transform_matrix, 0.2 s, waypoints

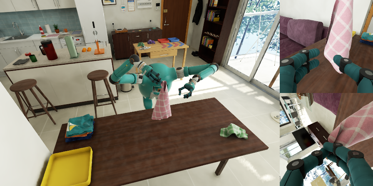R 573 -151 458, 59 62 -51, -57 -12 -81, 0, tips 0 -3 144, 12 2 146, -12 8 146. L 524 61 268, 57 -79 -21, -81 -59 0, 26, tips 0 22 145, 12 -21 147, -12 -21 147. Base. Camera 1374 -432 959, -81 14 -58, 20 98 -5
right matrix: 0.565 -0.572 0.594 0.573 -0.774 -0.119 0.622 -0.151 -0.285 -0.812 -0.510 0.458; gripper: 0.000; thumb: 0.000 -0.003 0.144; index: 0.012 0.002 0.146; middle: -0.012 0.008 0.146
left matrix: 0.129 -0.810 0.572 0.524 -0.170 -0.586 -0.792 0.061 0.977 0.004 -0.213 0.268; gripper: 0.026; thumb: 0.000 0.022 0.145; index: 0.012 -0.021 0.147; middle: -0.012 -0.021 0.147
base: 0.000 0.000 0.000

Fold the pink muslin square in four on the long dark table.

right matrix: 0.640 -0.604 0.475 0.574 -0.678 -0.153 0.719 -0.154 -0.362 -0.782 -0.507 0.464; thumb: 0.000 0.006 0.140; index: 0.012 -0.004 0.143; middle: -0.012 -0.001 0.143
left thumb: 0.000 0.022 0.146; index: 0.012 -0.022 0.146
